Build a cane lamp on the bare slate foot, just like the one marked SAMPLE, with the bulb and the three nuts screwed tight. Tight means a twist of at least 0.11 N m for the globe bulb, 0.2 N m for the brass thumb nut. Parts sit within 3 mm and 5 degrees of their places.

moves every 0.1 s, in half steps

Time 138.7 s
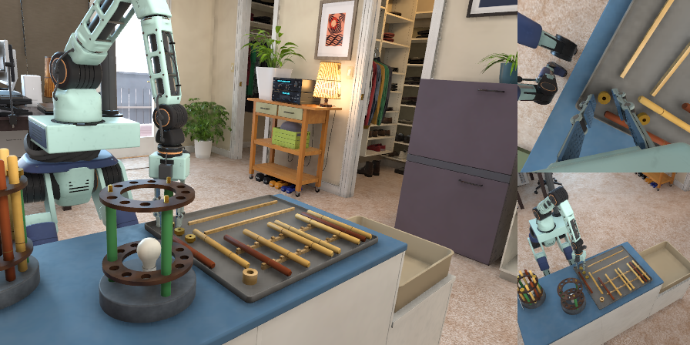C515 R445602488500600501600500497039e422448497

hold
R500500500500500500461
hold
hold
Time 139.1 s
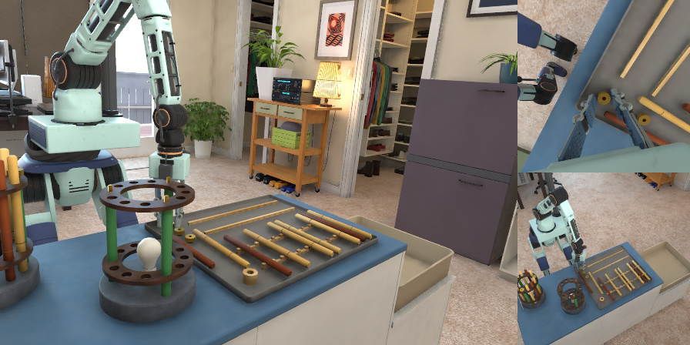C515 R445603488500600501600500497029e422448497

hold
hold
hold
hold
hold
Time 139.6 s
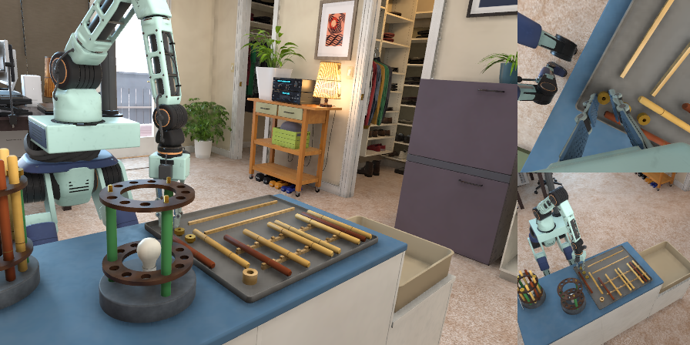C515 R445603488500600501600500497026e422448497

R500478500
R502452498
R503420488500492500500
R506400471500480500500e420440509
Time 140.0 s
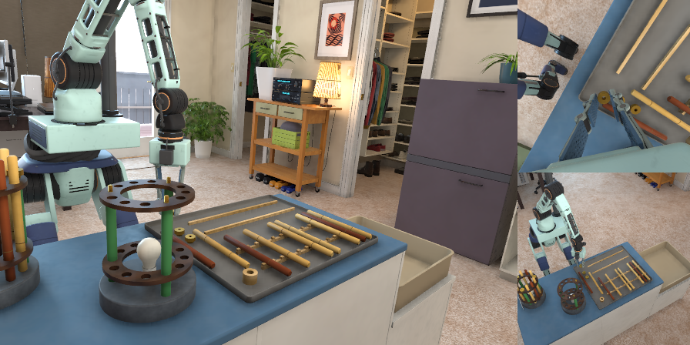C515 R446590486500600500600500502027e415441500

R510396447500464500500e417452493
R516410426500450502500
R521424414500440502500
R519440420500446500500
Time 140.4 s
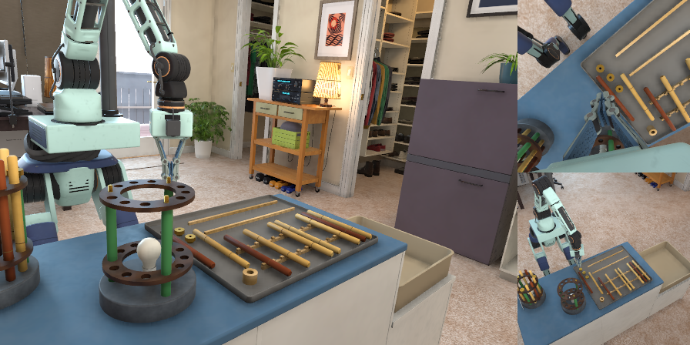C515 R449571470500600500592500539000e400433497

R510468453500470500500
hold
hold
R495498514500500500539
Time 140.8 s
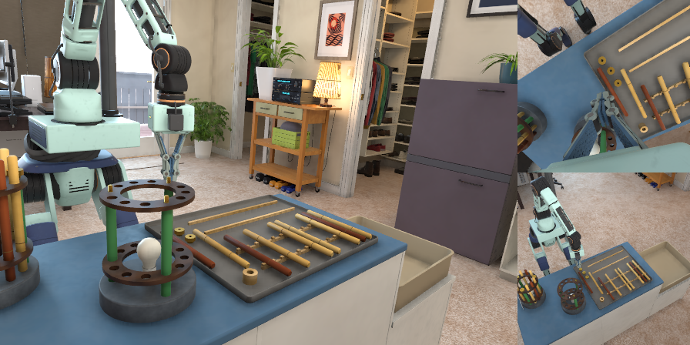C515 R450568467500600500589500546000e398433495

R491502531
R483526558
R478558576
R480584570
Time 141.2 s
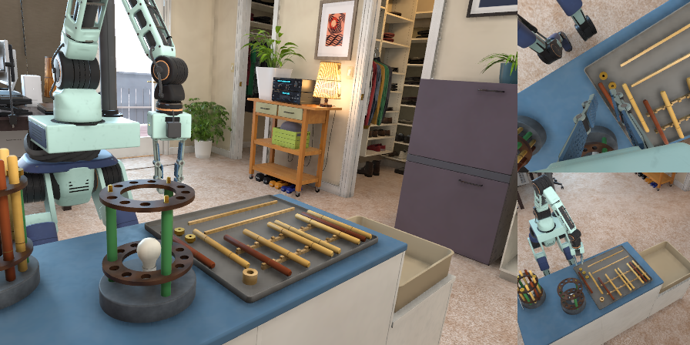C515 R447574478500600500589500546030e399433499

R486594549500498500500
R492582525
R497556508
R500526500
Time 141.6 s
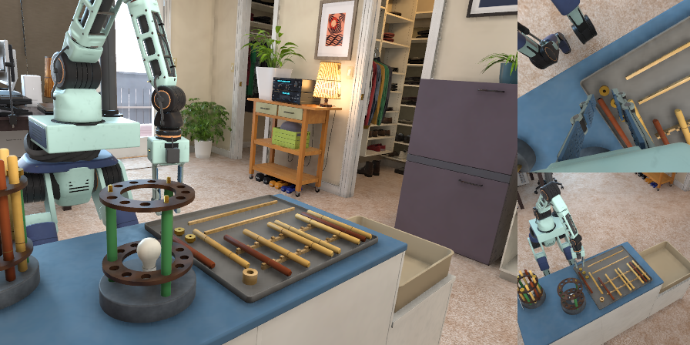C515 R444592485500600500588500547039e411440496

R502506500500500500500
R500500500
hold
hold
R500510502
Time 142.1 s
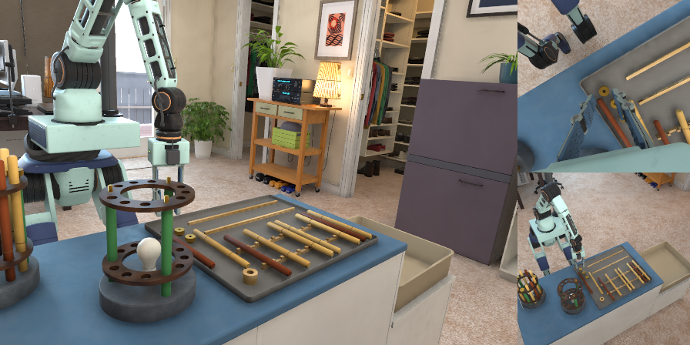C515 R445592485500600500588500547039e412441496

R500524504
R502532502
R502534500
R500532500
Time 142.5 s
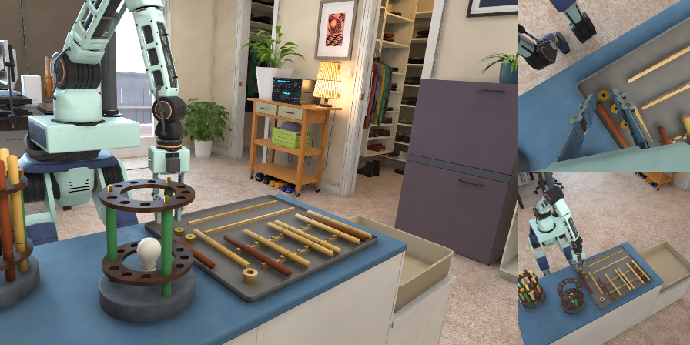C515 R445598485500600500588500547039e417445494

R500528500
R500516500
R500506500
hold
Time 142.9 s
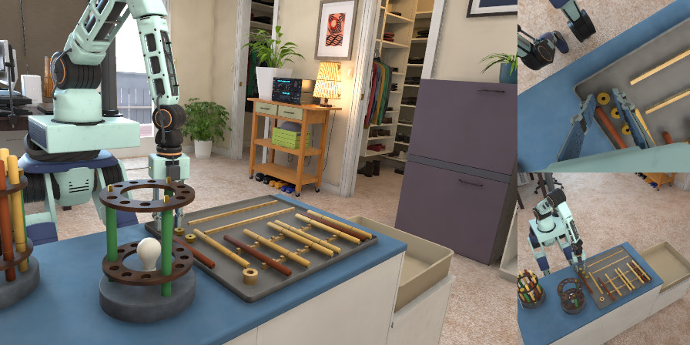C515 R445603485500600500588500547039e420448493

hold
R500500500500500500461
hold
hold
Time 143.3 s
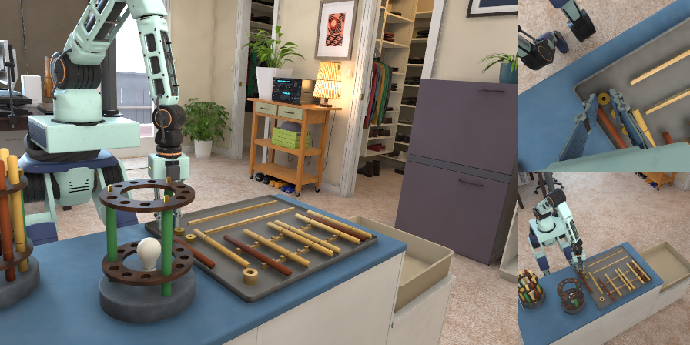C515 R445603485500600500588500547025e420448493

hold
hold
hold
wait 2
R500478500
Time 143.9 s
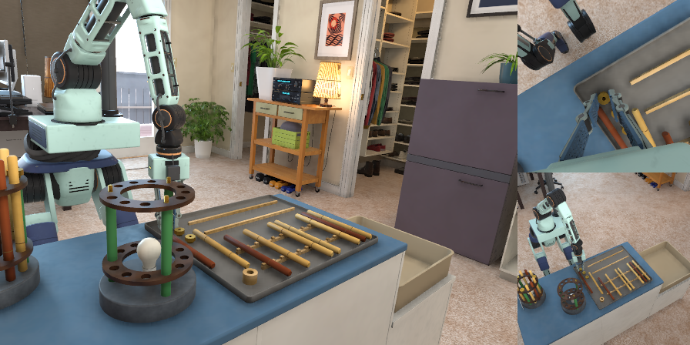C515 R445603485500600500588500547024e420448493

R500454498500498500500
R503420488500492500500
R506400473500482502500
R512396449500464502500
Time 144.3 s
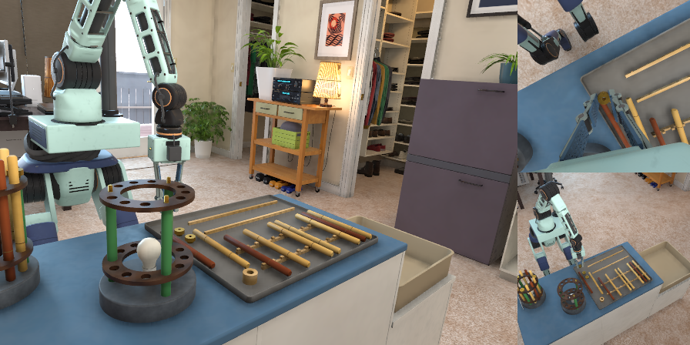C515 R445590483500600500586500551024e408438496

R516408428500448500500
R519422416502440500500
R521430412500438500500
R522434410500438500500
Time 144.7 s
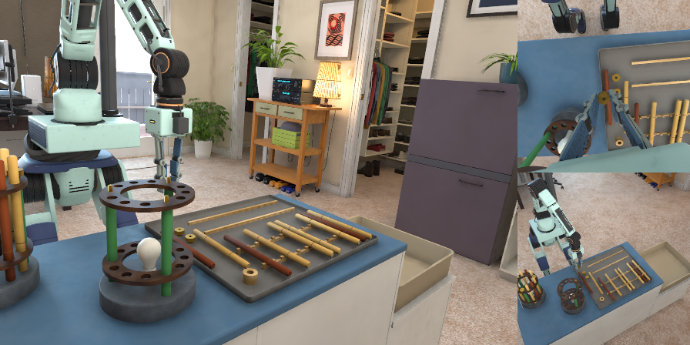C515 R450569465500600500555500583024e395434491

R523434412500436500500e469512461
R521434412500436500500
R519434412500438500500
R521434412498438500500
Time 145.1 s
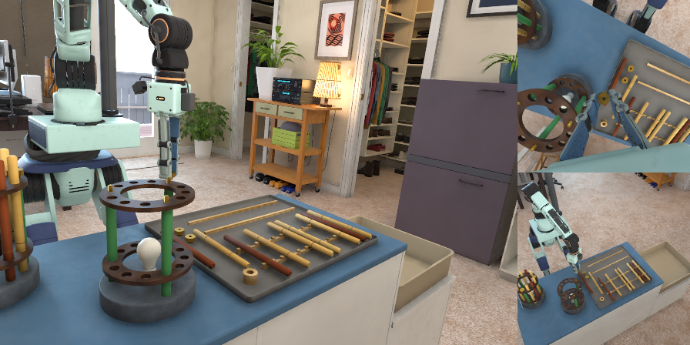C515 R454554446500600501510499599024e389437483

R521436412498438500500
R523436414500438500500
R521436414500438500500
R521434414500436498500
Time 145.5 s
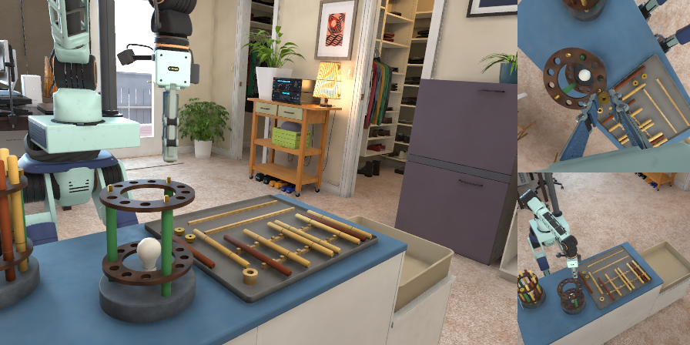C515 R459541429500600501469499595024e389445474

R523438414498438498500
R523452414498438500500
R523478418498438500500
R518532434500450500500
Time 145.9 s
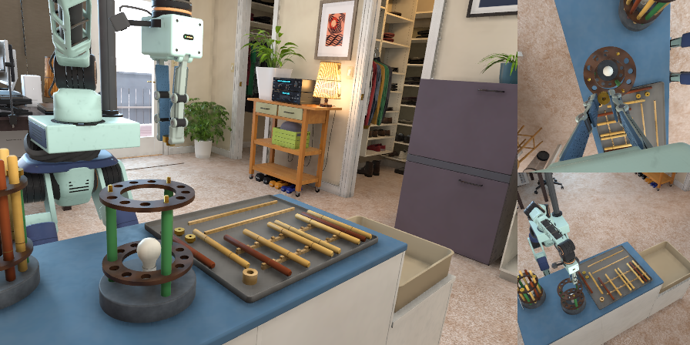C515 R464529408500600501425500566024e397458464

R512578453498466500500
R508582473498482500500
R505558494
R502528502
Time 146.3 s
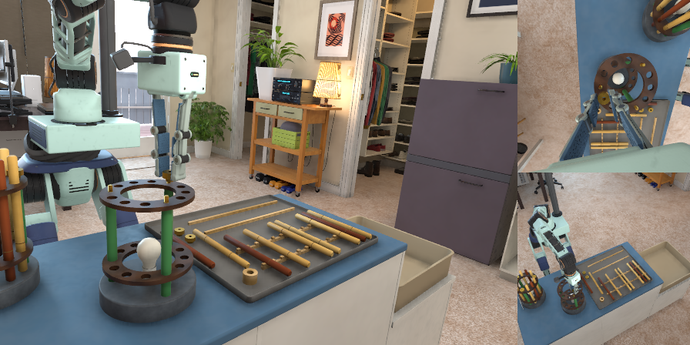C515 R466544401500600501415499553024e400468459

R500510500
hold
hold
hold
R500502500
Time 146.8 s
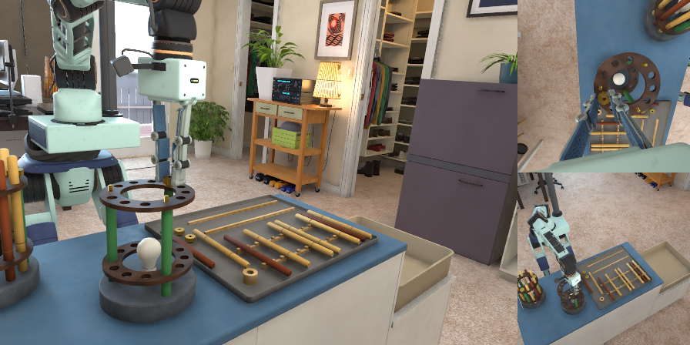C515 R465545401500600501415500553024e400468459

R499504494
R497504490
R497504490
R497504490
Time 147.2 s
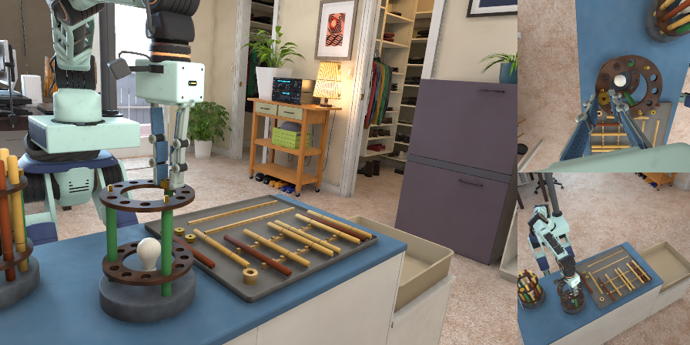C515 R465546399500600501415500553024e400470459

R499506490
R499506490
R497506494
R498508498
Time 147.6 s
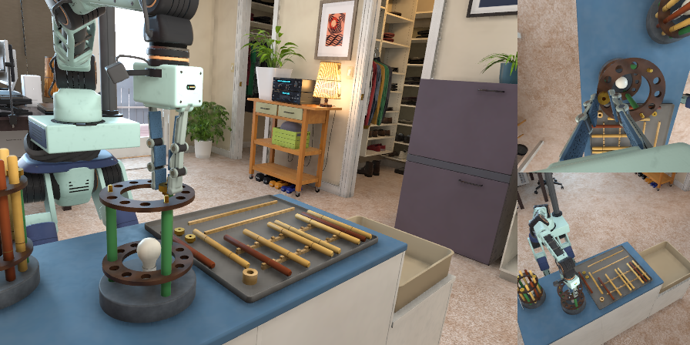C515 R465547398500600501415500553024e401472458

R500510498
R500510500
R500510500
R500510500
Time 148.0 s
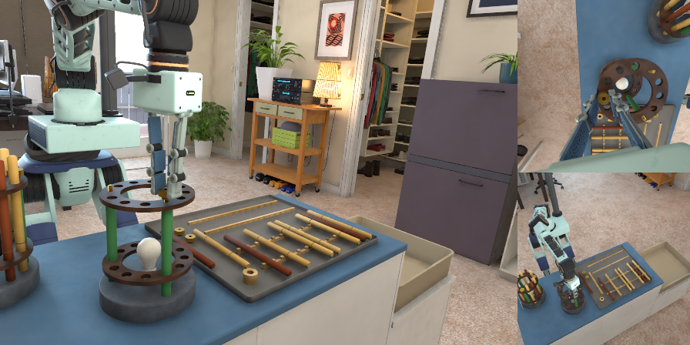C515 R465550397500600501415500553024e401472458

R500512500
R500500500
hold
hold
hold
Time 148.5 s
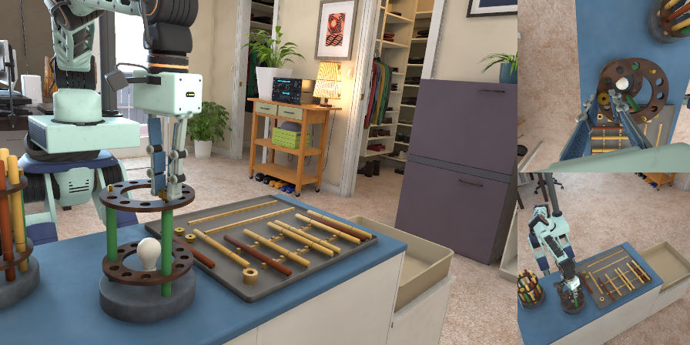C515 R465550398500600501415500553024e401472458

hold
hold
R500500500500546500500
R500500500500592500500
R500500500498608500500
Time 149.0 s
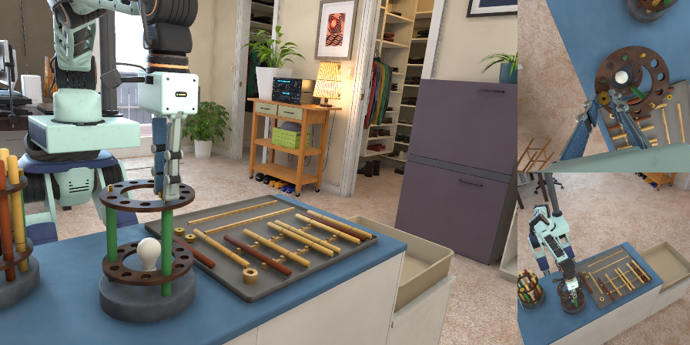C515 R465550398500600501438500579024e402472458

R502500500498608500500
R502500500500610500500
R502500500500608500500
R502500500498610500500
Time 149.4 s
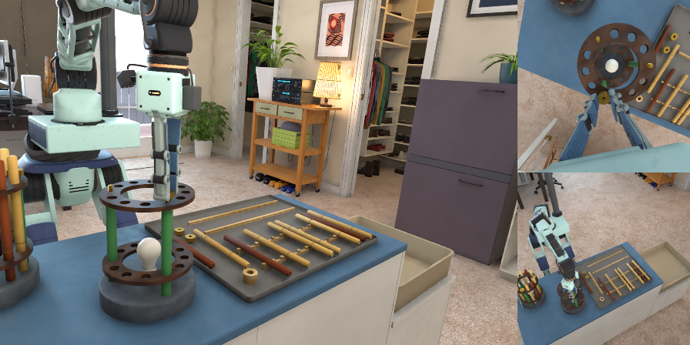C515 R465550398500600501526499596024e404470461

R502500500498612500500
R502498500500610500500
R502498500498610500500
R502498498498610500500e504496506
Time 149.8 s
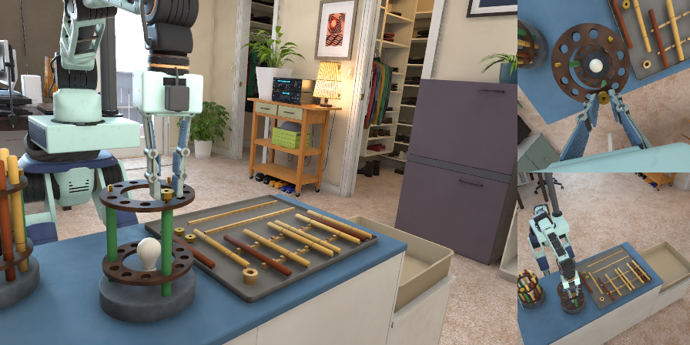C515 R465550398500600500589500545024e407468463

R502498498500608500500
R500498498500610500500
R500498500498610500500
R500498500498610500500
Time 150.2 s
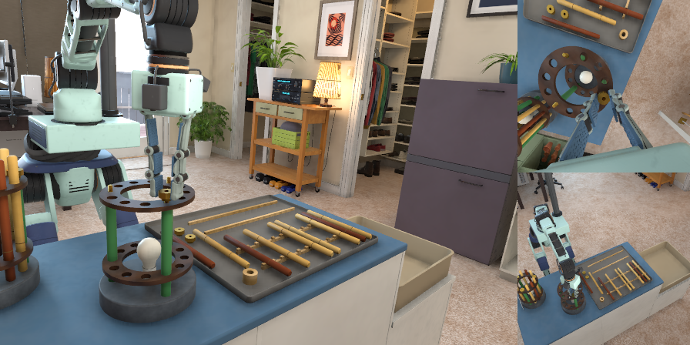C515 R465550398500600501593500464024e409468464

R500498500498610500500
R500498500498610500500
R500498500500610500500
R500498500500610500500
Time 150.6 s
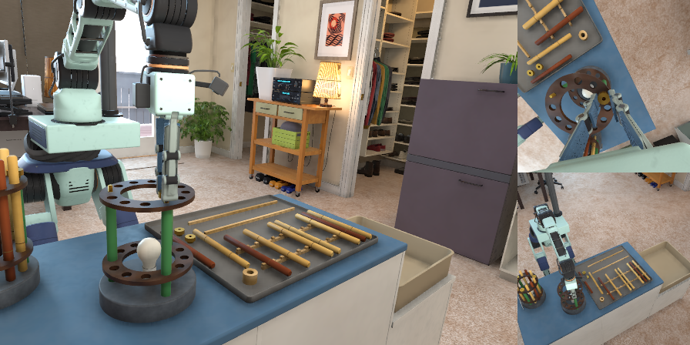C515 R465550398500600501536501407024e411468466

R500498500500608500500
R500498500500608500500
R500498500500602500500
R500498500500564500500
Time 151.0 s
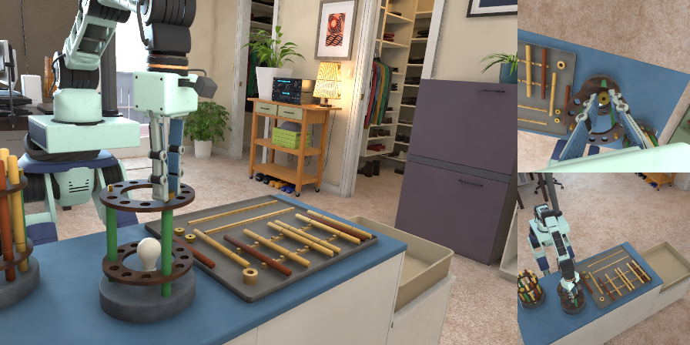C515 R465550398501600501461501408024e414467468

hold
hold
R500498500500500500500
R500498500500502500510
R500498500500500500509
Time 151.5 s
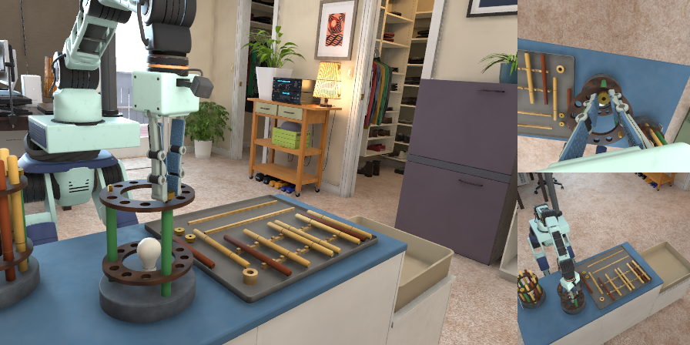C515 R465550398500600501457501410025e414468469

hold
hold
R500502502500494500500
R500500502500454500500
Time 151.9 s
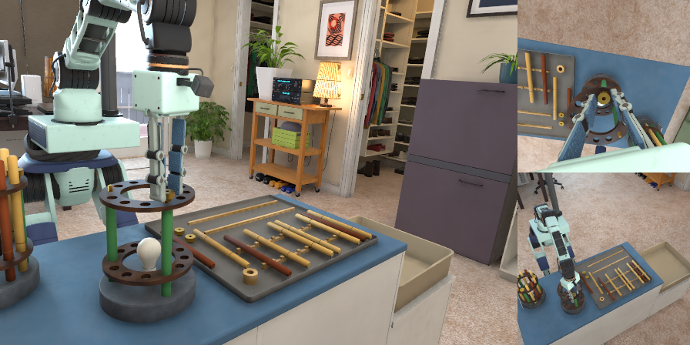C515 R465550398501600501460501409033e414467469

R500500500500410500500
R498500498500392500500
R500502500500390500500
R500500500500388500500e483502487
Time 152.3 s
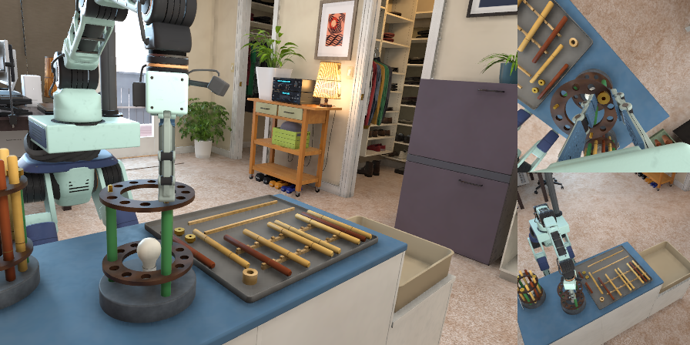C515 R465550398500600501532501405033e412467467

R500500500500388500500
R498500498500390500500
R500500500500388500500
R500500500500388500500
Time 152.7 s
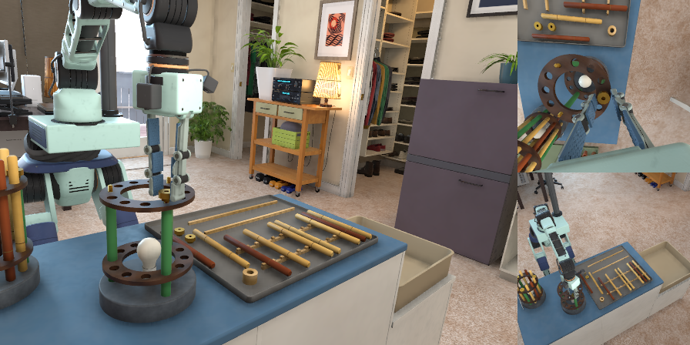C515 R465550398500600501593500462033e409468465

R500500500500390500500
R500500500500388500500
R500500500500390500500
R500500500500388500500
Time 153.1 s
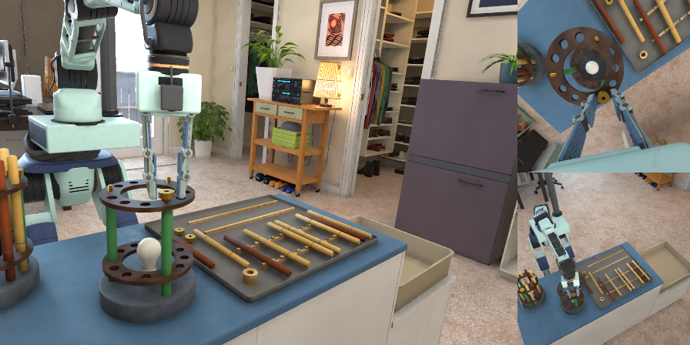C515 R465550398500600501590500544033e407468463

R500500500500390500500
R500502500500390500500e483506487
R498502500500390500500
R500500500500388500500
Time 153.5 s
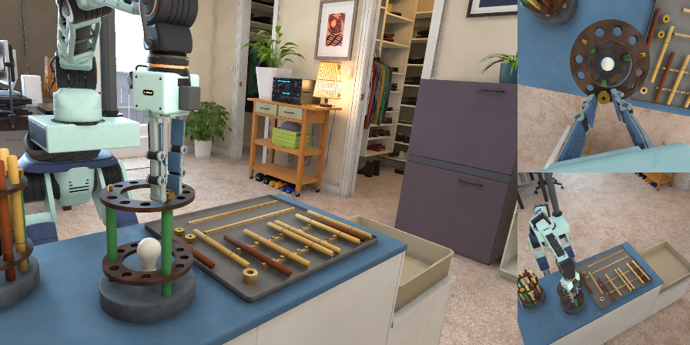C515 R465550398500600501527499596033e404469460

R502500500500388500500
R500500500500390500500
R498500500500390500500
R500500500500390500500
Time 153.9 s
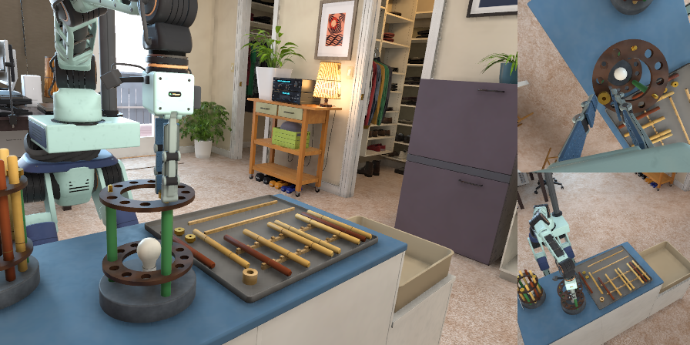C515 R465550397501600501455500589033e402471459

R500502500500388500500
R500502500500390500500
R500500500500390500500e489514489
R500500500500390500500
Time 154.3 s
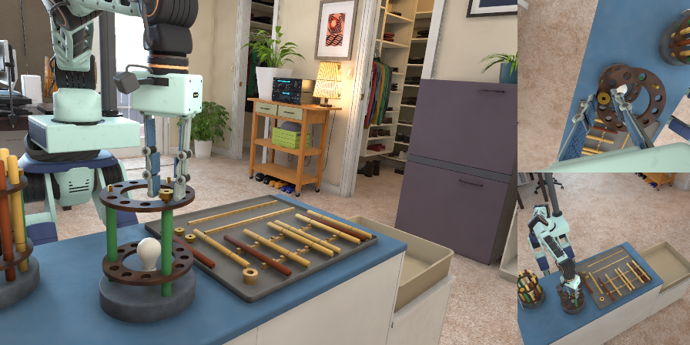C515 R465550398500600501403500525033e400473457

R498500500500398500467
R500498500500434500500
R502500500
hold
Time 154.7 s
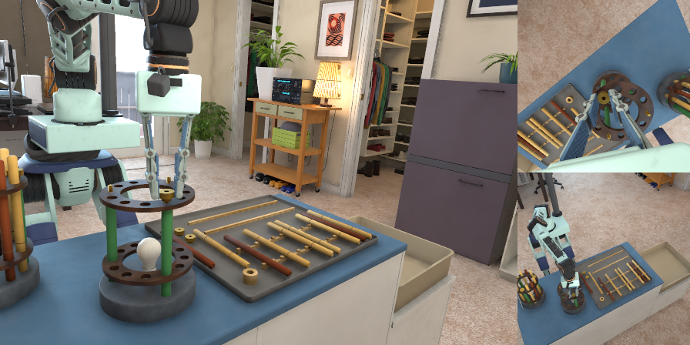C515 R465550398500600501406501466024e399474456

R500500500500508500500
R500500500500550500500
R500500500500594500500
R500500500500612500500
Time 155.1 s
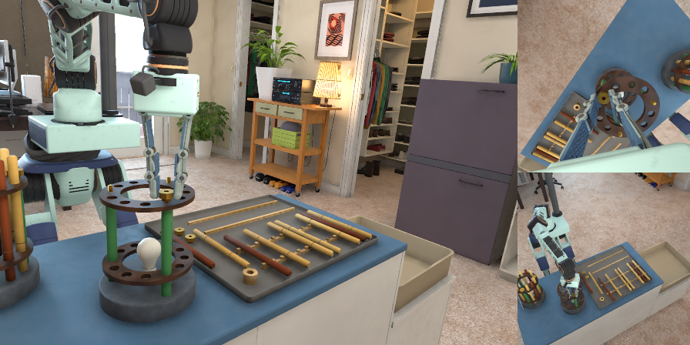C515 R465550398500600501400500502024e400473457

R500500500500614500500
R500500500500618500500
R500500500500618500500
R500500500500616500500
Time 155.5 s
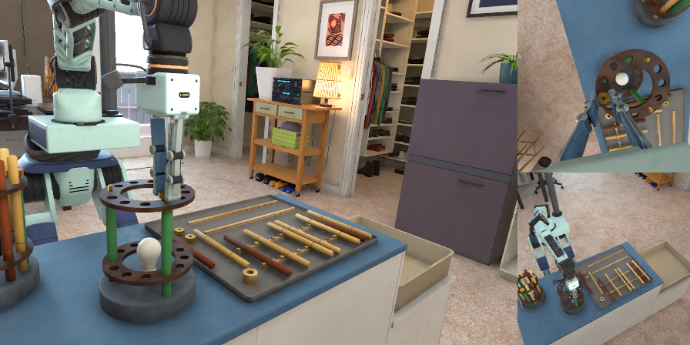C515 R465550398501600501438500579024e402471459

R500500500500616500500e506496505
R500500500500616502500
R500500500500618500500
R500500500500616500500
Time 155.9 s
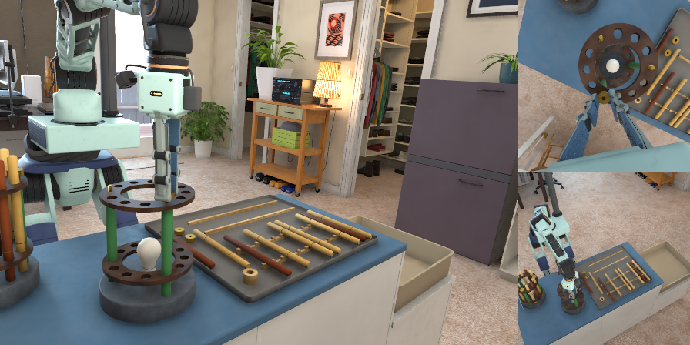C515 R465550398501600501522499598024e404470461

R500500500500618500500
R500500500500616500500
R500500500500616500500
R500500500500616500500
